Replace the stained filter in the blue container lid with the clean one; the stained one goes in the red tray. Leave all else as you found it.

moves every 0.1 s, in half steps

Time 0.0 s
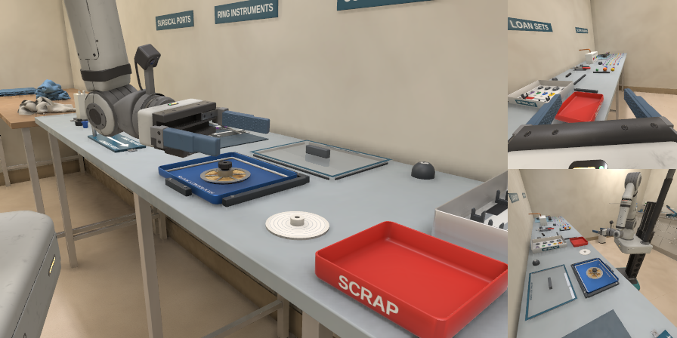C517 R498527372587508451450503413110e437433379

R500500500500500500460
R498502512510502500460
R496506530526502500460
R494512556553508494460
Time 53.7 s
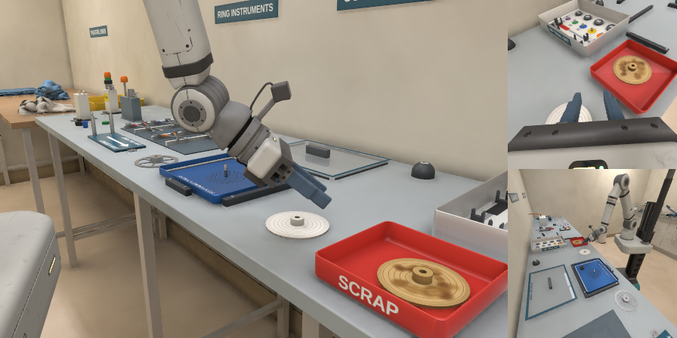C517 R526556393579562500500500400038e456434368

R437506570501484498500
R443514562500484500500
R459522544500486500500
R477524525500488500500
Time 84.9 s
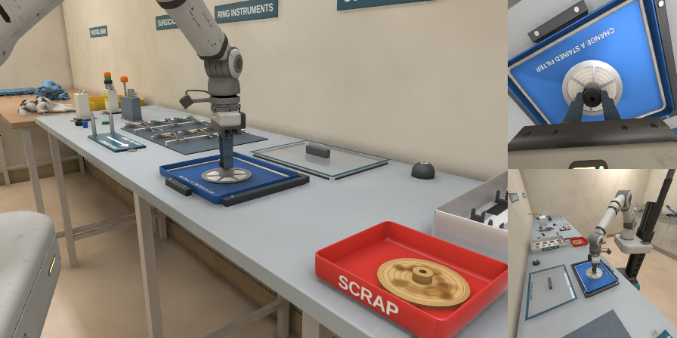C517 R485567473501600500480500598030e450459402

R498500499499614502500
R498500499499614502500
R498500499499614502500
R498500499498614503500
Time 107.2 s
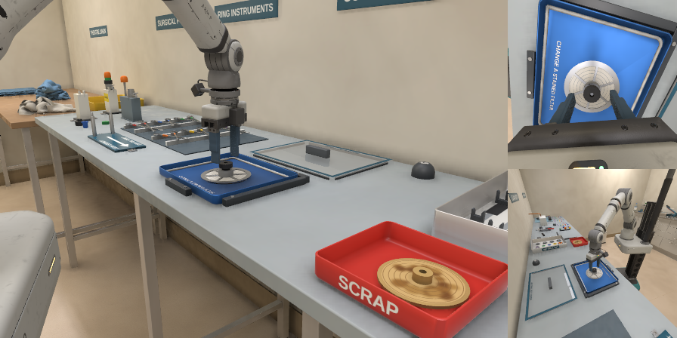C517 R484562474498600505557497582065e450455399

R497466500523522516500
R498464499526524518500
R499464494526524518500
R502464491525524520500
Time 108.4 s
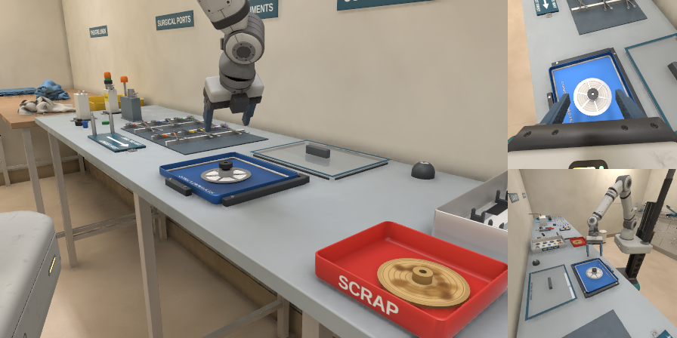C517 R485541466481576562592492538080e453436375

R506468479525524520500
R505472484522520515500
R506480487515514510500
R505488494508508506500
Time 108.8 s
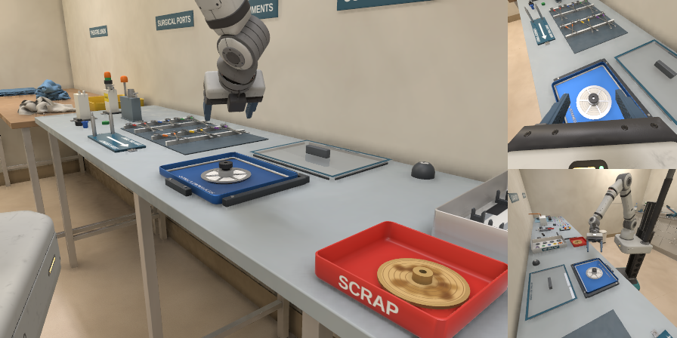C517 R486535462483563576597498524080e452433369

hold
R500500500502500501500
hold
hold
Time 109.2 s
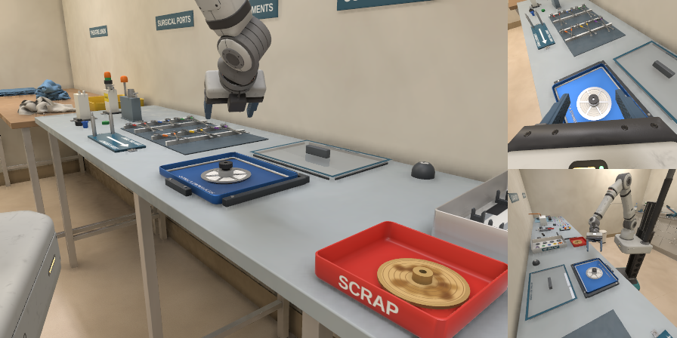C517 R487535462483561577597500522080e453433369

hold
hold
hold
hold
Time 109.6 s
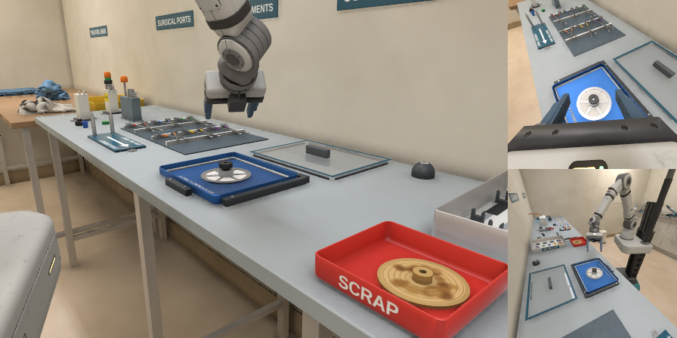C517 R487535462483561577597500523080e453433369

hold
hold
hold
hold
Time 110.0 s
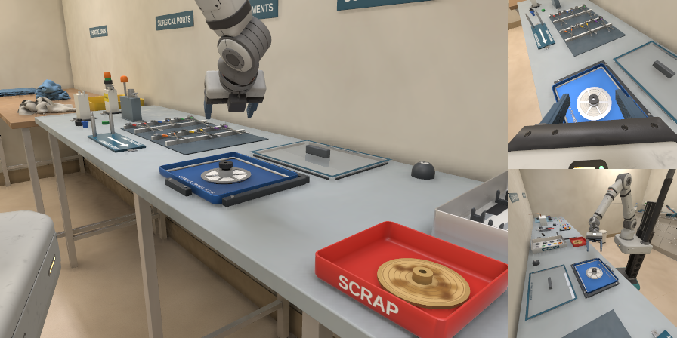C517 R487535462482561577597500523080e453433369

done
